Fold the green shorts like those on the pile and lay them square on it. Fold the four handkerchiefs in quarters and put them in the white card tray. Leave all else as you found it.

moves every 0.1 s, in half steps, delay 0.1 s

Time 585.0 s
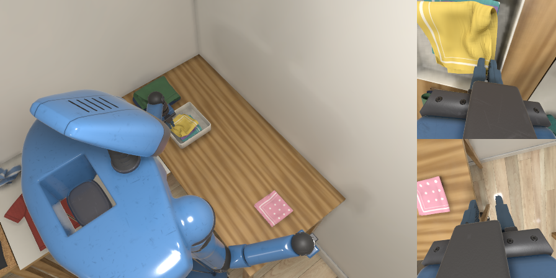C559 R584861341529592524557503418034e496843324 L435886503517598500421514440009e416844425

hold
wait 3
L500496500502500499500
L497492499
L494488499501500497500
L493484500502500496500
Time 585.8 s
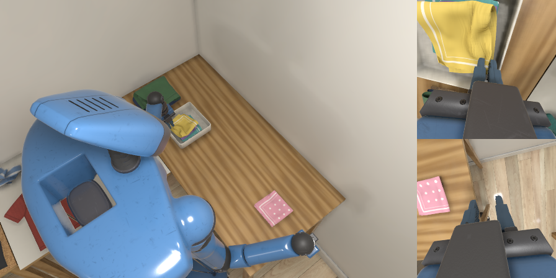C559 R584861341529592524557503418034e496843324 L434885503518598501422515440009e415844425

L491484501504498495500
L488488500504498495500
L484490501504500495500
L484492501505500492500
L487496501505500492500
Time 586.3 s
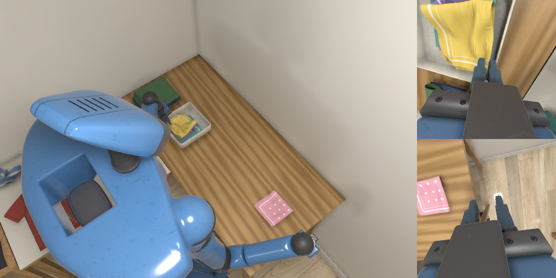C559 R584861341529592524557503418034e496843324 L431881503523597504423521440009e415844423

L491498501
L496498500
hold
hold
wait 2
L502500499504498495500
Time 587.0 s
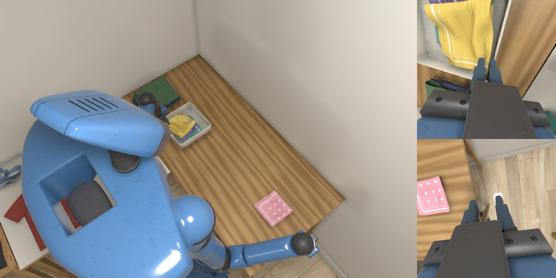C559 R584861341529592524557503418034e496843324 L429881503525597506423524440009e414844422

L502500499509498487500
L502500499513498483500
L503498501515498479500
L504498500517496478500
L504500500517496478500
